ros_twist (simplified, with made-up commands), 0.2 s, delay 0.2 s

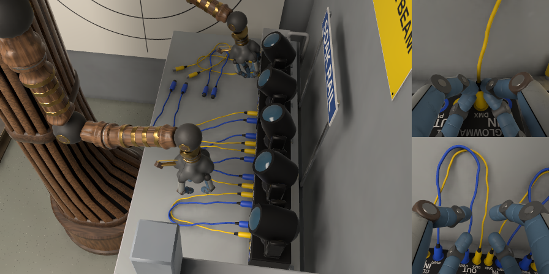R 544 -306 160, 9 1 -100, 57 82 6, 43, tips 0 -31 179, 32 0 179, 1 31 179, -31 0 179. L 705 324 76, 29 -2 -96, -64 74 -21, 10, tips 0 13 176, 13 -5 175, 5 -17 175, -13 8 173. Base. Camera 631 -955 1391, -5 57 -82, 99 12 2

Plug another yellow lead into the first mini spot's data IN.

right_twist: {linear: {x: -0.002, y: 0.000, z: 0.001}, angular: {x: 0.00, y: 0.00, z: 0.00}}
right_gripper: {position: 0.043}
right_thumb: {thumb_x: 0.000, thumb_y: 0.000, thumb_z: 0.000}
right_index: {index_x: 0.000, index_y: 0.000, index_z: 0.000}
right_middle: {middle_x: 0.000, middle_y: 0.000, middle_z: 0.000}
right_ring: {ring_x: 0.000, ring_y: 0.000, ring_z: 0.000}
left_twist: {linear: {x: 0.008, y: -0.001, z: 0.001}, angular: {x: 0.00, y: 0.00, z: 0.00}}
left_gripper: {position: 0.000}
left_thumb: {thumb_x: 0.000, thumb_y: 0.000, thumb_z: 0.000}
left_index: {index_x: 0.000, index_y: 0.000, index_z: 0.000}
left_middle: {middle_x: 0.000, middle_y: 0.000, middle_z: 0.000}
left_ring: {ring_x: 0.000, ring_y: 0.000, ring_z: 0.000}
cmd_vel: {linear: {x: 0.000, y: 0.000}, angular: {z: 0.00}}
